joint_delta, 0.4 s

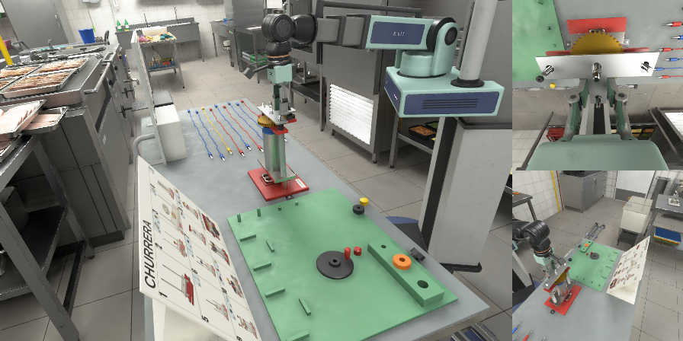R joints -36 99 61 61 0 -98 6, 517 341 256, 1 1 -100, 51 -86 0, 31. Torso joints 703. Base. Camera 372 1265 568, 22 -84 -49, -97 -20 -9

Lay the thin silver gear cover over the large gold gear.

R499500501501497497501511
